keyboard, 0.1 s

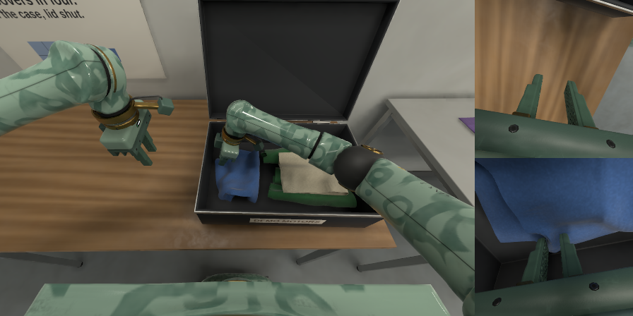R -53 516 363, -30 95 1, -1 0 -100, 17. L -217 351 263, 0 100 4, 0 4 -100, 31. Base. Head 0 54. Camera 545, 0 81 58, 100 0 0

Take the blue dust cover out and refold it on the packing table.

R> s1 x4
